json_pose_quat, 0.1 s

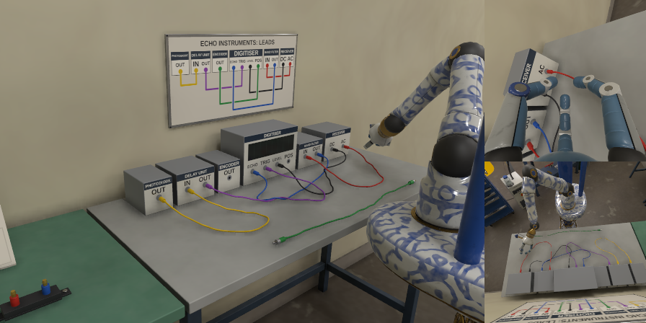R 554 -424 980, 65 -55 -52, -51 19 -84, 30, tips 0 -23 147, 20 12 146, -20 11 147. Base. Camera -330 1025 1435, 72 -61 -33, -64 -77 2
{"arm": {"position": [0.554, -0.424, 0.980], "rotation": [0.164, -0.440, 0.753, -0.461], "gripper": 0.030, "thumb": [0.000, -0.023, 0.147], "index": [0.020, 0.012, 0.146], "middle": [-0.020, 0.011, 0.147]}, "base": [0.000, 0.000, 0.000]}

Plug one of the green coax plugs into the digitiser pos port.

{"arm": {"position": [0.516, -0.407, 0.978], "rotation": [0.134, -0.373, 0.793, -0.462], "gripper": 0.029, "thumb": [0.000, -0.022, 0.146], "middle": [-0.020, 0.010, 0.146]}, "base": [0.000, 0.000, 0.001]}
